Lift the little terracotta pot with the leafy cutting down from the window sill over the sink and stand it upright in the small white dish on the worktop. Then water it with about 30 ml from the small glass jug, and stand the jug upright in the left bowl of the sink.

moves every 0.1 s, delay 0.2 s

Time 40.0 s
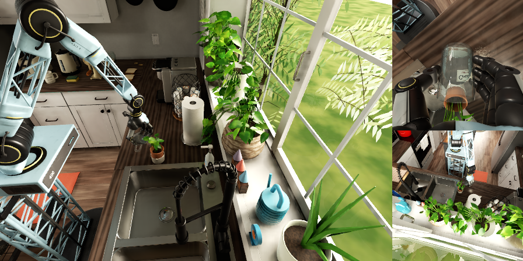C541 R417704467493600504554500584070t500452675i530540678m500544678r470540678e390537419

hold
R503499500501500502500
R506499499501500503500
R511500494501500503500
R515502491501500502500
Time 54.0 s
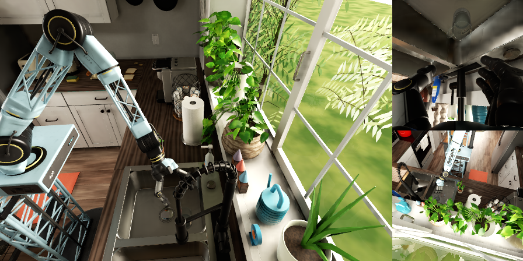C541 R478703374542582461569499573099t500437676i530560678m500560678r470560678e402549427

hold
hold
hold
hold
hold
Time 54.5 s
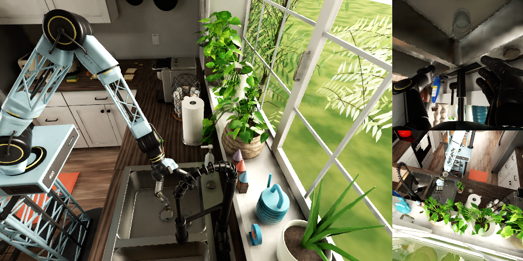C541 R478703374542582461569499573099t500437676i530560678m500560678r470560678e402549427

hold
hold
hold
hold
hold
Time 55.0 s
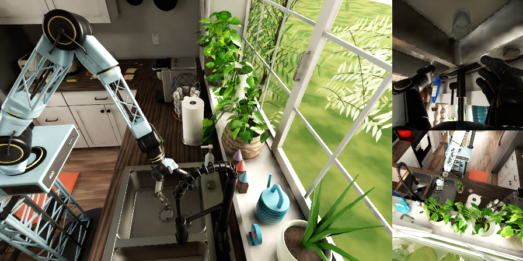C541 R478703374542582461569499573099t500437676i530560678m500560678r470560678e402549427

done
